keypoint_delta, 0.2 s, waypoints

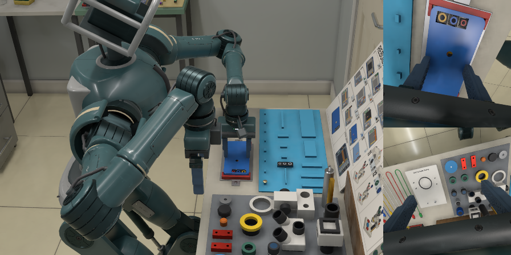R -24 734 896, 0 100 0, 11 0 99, 110. L 76 1026 1323, 0 100 0, -99 0 11, 56. Base. Camera 1061, -3 57 82, 100 6 0

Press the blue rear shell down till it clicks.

R500500500 L500500500501500501501500500 B500500500
